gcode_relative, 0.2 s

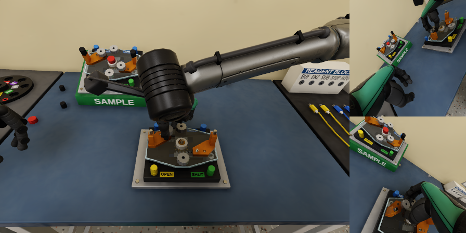R 441 -97 79, 3 -1 -100, 89 -45 3, 22, tips 15 29 124, 24 67 126, 5 64 125, -10 42 57, -22 42 51. L 428 205 109, 0 0 -100, -77 64 0, 21, tips 15 -28 125, 24 -65 126, 6 -64 126, -10 -40 66, -22 -39 60. Base. Head -16 32. Camera 175 -23 381, 69 -23 -68, -26 -96 6

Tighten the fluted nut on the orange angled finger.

T1 G91 G1 X0.3 Y-0.8 Z-0.7 A0.0 B-0.2 C24.4 S24.6
T1 M100 (thumb) 0.2 -2.2 0.3
T1 M100 (index) 0.1 2.0 0.8
T1 M100 (middle) 0.4 1.3 0.1
T1 M100 (ring) -0.1 -1.4 0.0
T2 G91 G1 X0.0 Y0.0 Z0.0 A0.0 B0.0 C0.0 S21.4
